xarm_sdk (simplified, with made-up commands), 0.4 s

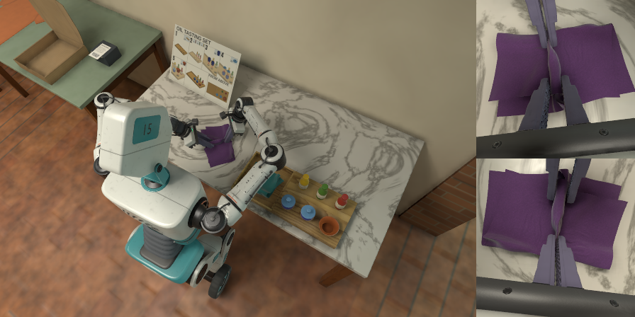R 482 -21 17, -25 30 -92, 76 65 0, 4. L 426 43 18, 35 -41 -84, -76 -64 0, 20. Base. Camera -157 -509 1246, 40 28 -87, 47 -88 -6
right.set_servo_cartesian([482.4, -21.3, 17.1, 179.8, -23.0, 130.5])
right.set_gripper_position(25)
left.set_servo_cartesian([425.8, 42.6, 18.3, -179.8, -32.9, -50.0])
left.set_gripper_position(133)
base.move(0.0, 0.0, 0.0)

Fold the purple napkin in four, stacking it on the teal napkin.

right.set_servo_cartesian([482.2, -22.3, 14.1, 180.0, -22.8, 130.5])
right.set_gripper_position(36)
left.set_servo_cartesian([432.2, 47.6, 18.2, -179.8, -32.8, -49.9])
left.set_gripper_position(165)
base.move(-0.2, 0.0, 0.0)
